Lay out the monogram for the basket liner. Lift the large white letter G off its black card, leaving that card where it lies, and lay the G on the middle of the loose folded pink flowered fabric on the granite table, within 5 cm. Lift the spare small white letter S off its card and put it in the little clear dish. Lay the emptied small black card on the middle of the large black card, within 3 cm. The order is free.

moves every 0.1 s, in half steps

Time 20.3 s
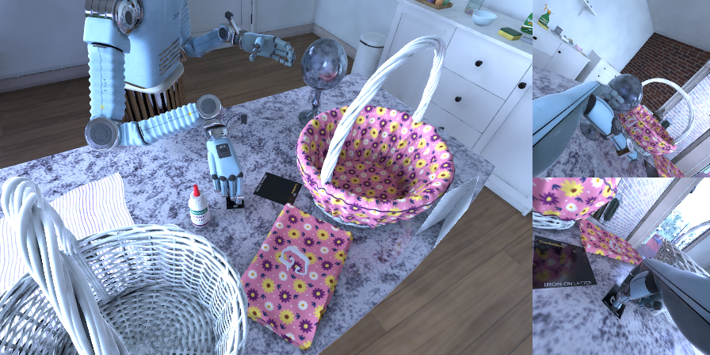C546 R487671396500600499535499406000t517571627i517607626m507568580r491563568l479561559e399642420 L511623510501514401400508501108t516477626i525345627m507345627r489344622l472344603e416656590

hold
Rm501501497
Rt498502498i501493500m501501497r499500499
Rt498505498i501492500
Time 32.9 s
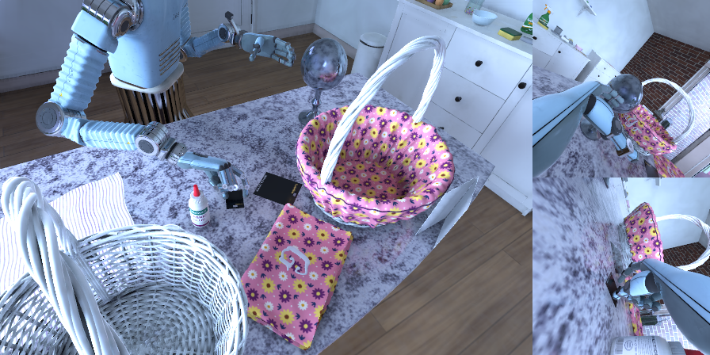C546 R481670392517581444598492518001t524589623i525645628m507569581r490564571l479560563e365639429 L511624510500514401400508501108t516477626i525345627m507345627r489344622l472344603e416656590

hold
Rt500499501
hold
R498504499
Ri500496501
Ri501492502
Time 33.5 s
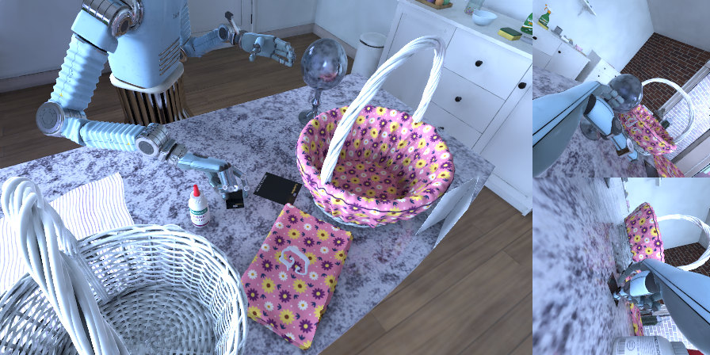C546 R481670392517581444598491518000t524589623i525643628m507569581r490564571l479560563e365639430 L511623510501514401400508501108t516477626i525345627m507345627r489344622l472344603e416656590

hold
Ri500492502
Ri500492501
R498504499t501499501
Ri501496501
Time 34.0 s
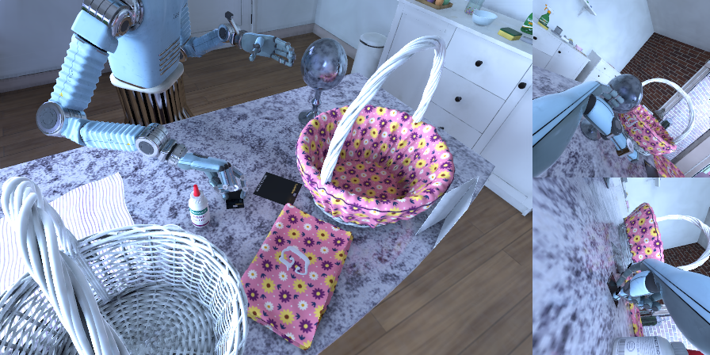C546 R481670393518581444598491518000t524588623i525635629m507569581r490564571l479560563e365639430 L511623510501514401400508501108t516477626i525345627m507345627r489344622l472344603e416656590

Ri501499501
Rt501499501
Rt500498501i501500500
hold
Rt499498501
Ri501498500
Rt499502499i499497499
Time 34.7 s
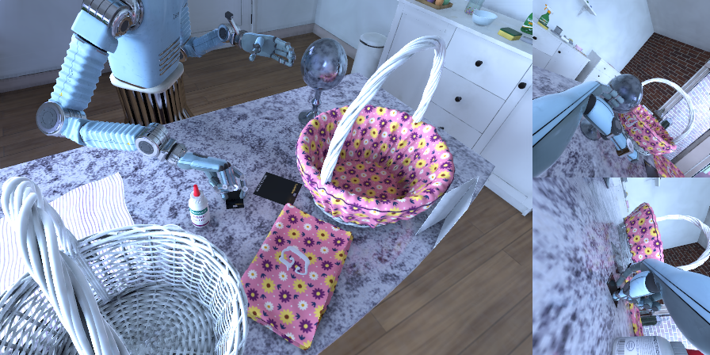C546 R481670393518581444598491518000t524587624i526635630m507569581r490564571l479560563e365639430 L511623510500514401400508501108t516477626i525345627m507345627r489344622l472344603e416656590

Ri499493501
Rt499501499i499494501
hold
Rt500501500
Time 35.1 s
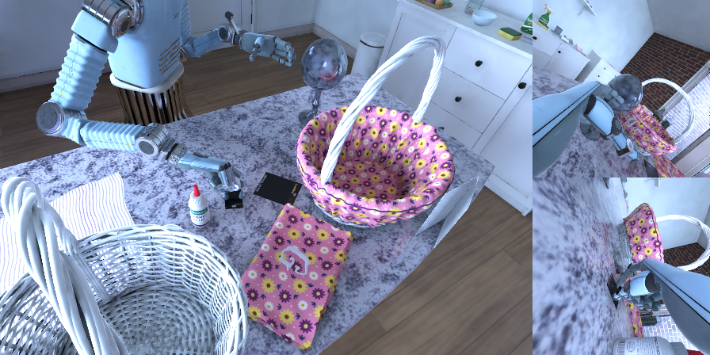C546 R481670393518581444598491518000t523588623i525632630m507569581r490564571l479560563e365639430 L511623510500514401400508501108t516477626i525345627m507345627r489344622l472344603e416656590

Rt501501500
hold
hold
Rt501500500
hold
Rt502500500
Rt502500500
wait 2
R498500499t501500500
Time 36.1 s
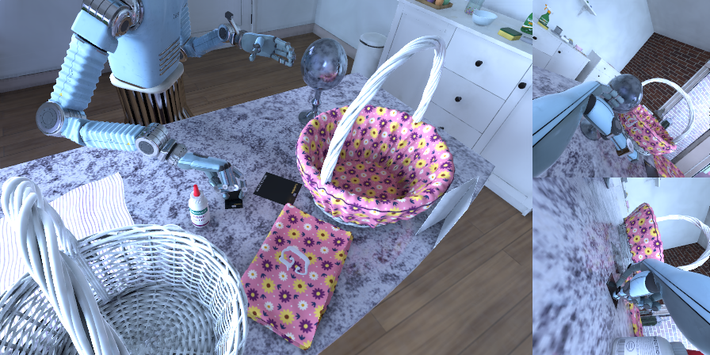C546 R481670393518581444598491518000t525590623i525632630m507569582r490564571l479560563e365639430 L511623510500514401400508501108t516477626i525345627m507345627r489344622l472344603e416656590

R498494499
R498482499t499500500
R500468500i500498500
R500456500
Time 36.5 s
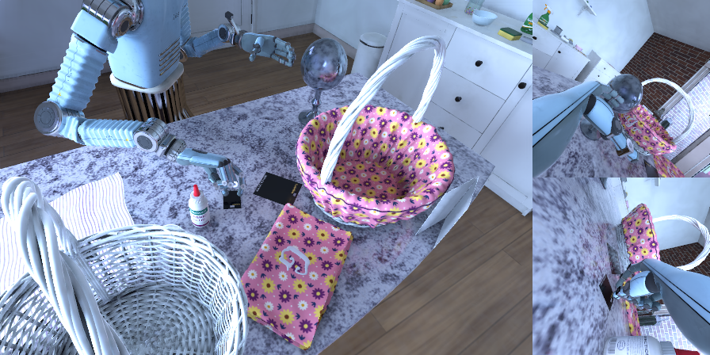C546 R480665392517581444598492518000t524590623i525628630m507569582r490564571l479560563e365638428 L511623510500514401400508501108t516477626i525345627m507345627r489344622l472344603e416656590

R500450500
R500466500
hold
hold
hold
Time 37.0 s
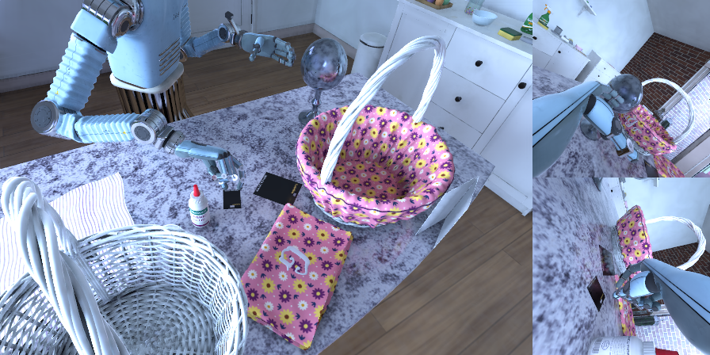C546 R480659392517581444598492518000t524590623i525628630m507569582r490564571l479560563e365636426 L511623510501514401400508501108t516477626i525345627m507345627r489344622l472344603e416656590

Rt500501499i500505498
Ri499508499
hold
Rt500499501i500508499
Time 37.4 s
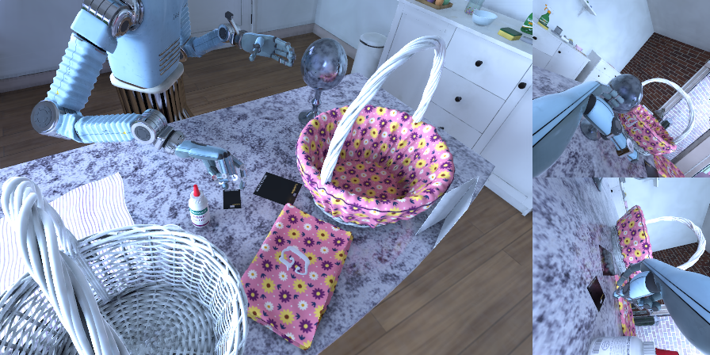C546 R481659392517581444598492518000t525591622i524635629m507569582r490564571l479560563e365636426 L511623510501514401400508501108t516477626i525345627m507345627r489344622l472344603e416656590

Rt500500501i501508498
Rt500499501i501508499
Rt500501499i500505499
Rt500499501i500503500
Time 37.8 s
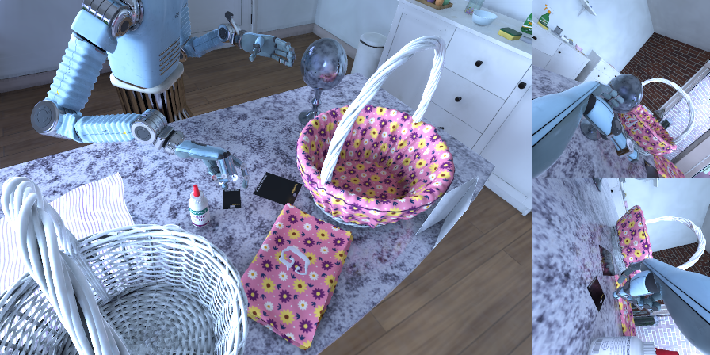C546 R481659392517581444598492518000t524590622i525644628m507569581r490564571l479560563e365636426 L511623510501514401400508501108t516477626i525345627m507345627r489344622l472344603e416656590

hold
hold
R494522500500502500500t500499501
R487544500502506501500
R489546501
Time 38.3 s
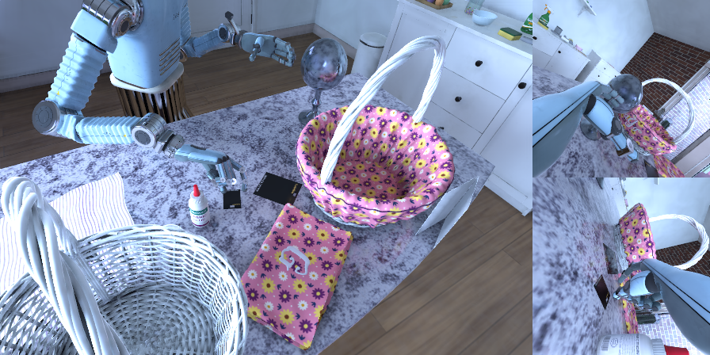C546 R479664392516582444598492516001t524589623i525645628m507569581r490564571l479560563e364638429 L511623510500514401400508501108t516477626i525345627m507345627r489344622l472344603e416656590

R495534502t499499501
R498524499
R500516500
R500510500t500499501
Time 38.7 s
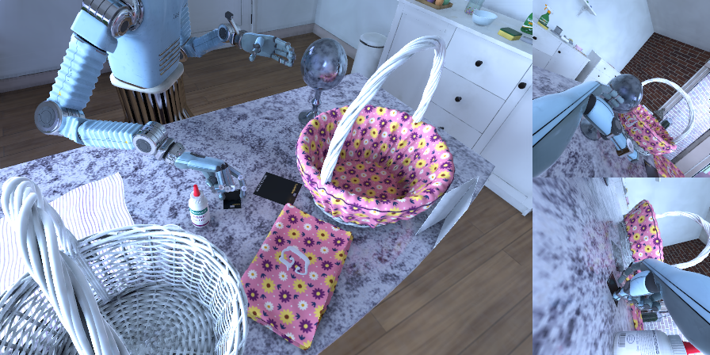C546 R479670392515582444598492515002t524588623i525645628m507569581r490564571l479560563e364639431 L511623510500514401400508501108t516477626i525345627m507345627r489344622l472344603e416656590

hold
Rt501498501
Rt502498501
R500504500t502496501i500496500
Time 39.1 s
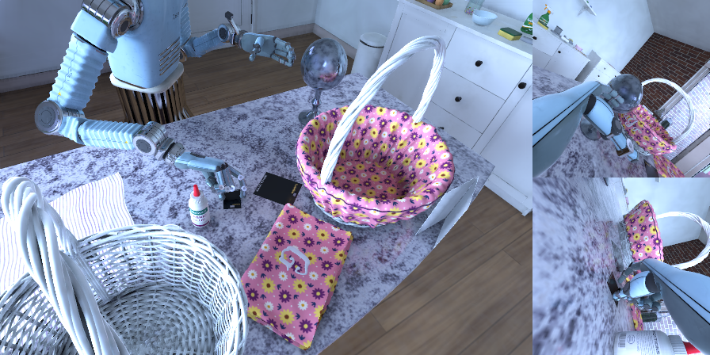C546 R479670392516582444598492515003t524587624i525645628m507569582r490564571l479560563e364639431 L511623510500514401400508501108t516477626i525345627m507345627r489344622l472344603e416656590

Ri501492502
Rt502500500
Ri501492502
Ri500492501
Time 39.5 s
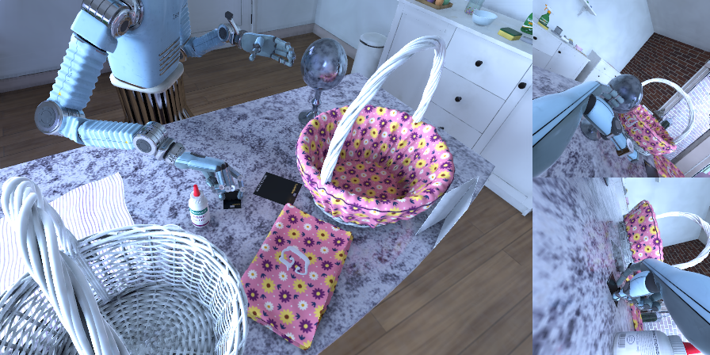C546 R479670392516581444598491515000t524587624i526636630m507569581r490564571l479560563e364639431 L511623510501514401400508501108t516477626i525345627m507345627r489344622l472344603e416656590

Ri499492501
Rt501501500i500492501
Rt500501500i500492501
hold
Rt499502499
